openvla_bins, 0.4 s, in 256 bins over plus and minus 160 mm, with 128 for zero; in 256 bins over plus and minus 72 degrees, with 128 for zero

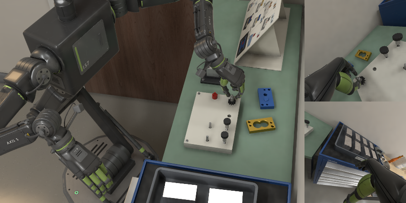R -171 218 1306, 10 66 75, 82 37 -44, 96, tips 15 -12 123, 21 106 124, 4 106 125, -13 107 122, -28 104 102. L 297 -23 1640, 12 67 74, -90 -24 37, 7, tips 15 -31 124, 15 -63 125, 6 -44 74, -10 -41 66, -22 -39 59. Base. Camera 1302, -10 -66 -74

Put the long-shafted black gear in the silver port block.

128 128 128 128 128 128 255 128 128 128 128 128 128 128 128 128 128 128 128 128 128 128 128 132 133 128 128 128 7 128 126 128 129 131 128 128 128 127 128 129 127 128 128 127 128 128 128
